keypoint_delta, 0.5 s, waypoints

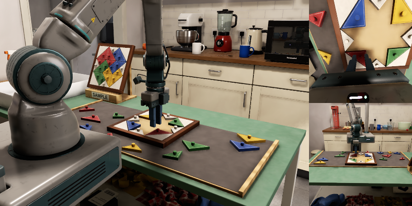R 3 359 938, 0 100 -1, 58 0 81, 24. Base. Camera 423, 0 29 96, 100 0 0

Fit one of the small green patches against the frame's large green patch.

R378490645496500494503500504 B500500500
